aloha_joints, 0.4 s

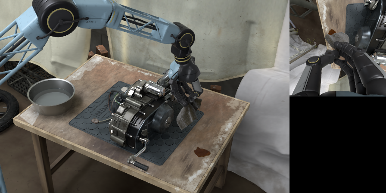R joints 86 48 7 70 -10 52 -114, 163 -869 814, -3 -19 -98, 79 60 -14, 0, tips 0 -10 174, 30 -3 176, 0 13 181, -30 -1 176. Torso joints 320. Camera -1078 -326 1810, 77 -23 -59, -27 -96 2
[1.500, 0.834, 0.115, 1.229, -0.176, 0.907, -1.993, 0.00, 0.000, -0.010, 0.174, 0.030, -0.003, 0.176, 0.000, 0.013, 0.181, -0.030, -0.001, 0.176, 0.320]

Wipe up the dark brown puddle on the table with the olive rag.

[1.500, 0.834, 0.115, 1.228, -0.176, 0.907, -1.993, 0.00, 0.000, -0.003, 0.171, 0.030, -0.003, 0.176, 0.000, 0.000, 0.176, -0.030, -0.001, 0.176, 0.320]
